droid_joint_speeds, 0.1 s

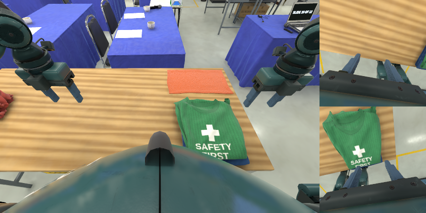R joints 94 74 -89 119 94 -96 45, 374 -327 1089, -2 -2 -100, 0 -100 2, 68. L joints 65 66 -53 118 88 -107 47, 387 306 1097, 0 0 -100, -3 -100 0, 70. Torso joints 492. Base. Head 0 52. Camera 104 0 1413, 62 0 -79, 0 -100 0

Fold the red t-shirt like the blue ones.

[0.01, -0.02, 0.00, 0.01, 0.00, -0.01, 0.04, 0.38, -0.02, 0.03, 0.01, -0.01, 0.00, 0.02, -0.03, 0.36, 0.000, -0.017, 0.151, 0.00, 0.00, 0.00]
